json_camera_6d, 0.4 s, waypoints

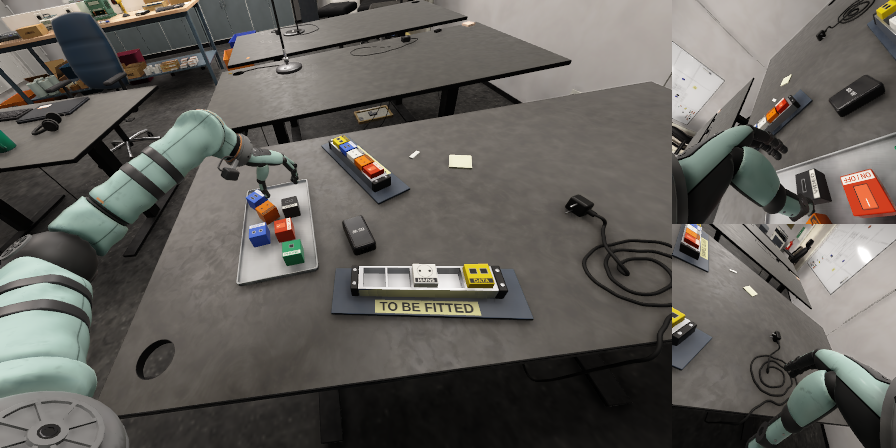R 428 82 286, 13 67 73, 42 -70 57, 81, tips 13 -10 103, 18 89 104, 3 90 105. L -130 -88 637, 14 67 73, -80 51 -32, 61, tips 13 -3 105, 18 -76 106, 4 -76 106. Base. Camera 500, -13 -67 -73
{"right": {"position": [0.428, 0.082, 0.286], "rotation": [-0.899, -0.228, 0.373, 0.417, -0.704, 0.575], "gripper": 0.081, "thumb": [0.013, -0.010, 0.103], "index": [0.018, 0.089, 0.104], "middle": [0.003, 0.090, 0.105]}, "left": {"position": [-0.130, -0.088, 0.637], "rotation": [0.587, 0.539, -0.604, -0.798, 0.512, -0.318], "gripper": 0.061, "thumb": [0.013, -0.003, 0.105], "index": [0.018, -0.076, 0.106], "middle": [0.004, -0.076, 0.106]}, "base": [0.000, 0.000, 0.000]}

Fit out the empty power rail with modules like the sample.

{"right": {"position": [0.428, 0.082, 0.286], "rotation": [-0.899, -0.228, 0.374, 0.418, -0.704, 0.575], "gripper": 0.081, "thumb": [0.013, -0.010, 0.103], "index": [0.018, 0.089, 0.104], "middle": [0.003, 0.090, 0.105]}, "left": {"position": [-0.216, -0.107, 0.700], "rotation": [0.715, 0.444, -0.539, -0.686, 0.594, -0.421], "gripper": 0.061, "thumb": [0.013, -0.002, 0.105], "index": [0.018, -0.077, 0.105], "middle": [0.004, -0.077, 0.106]}, "base": [0.000, 0.000, 0.000]}
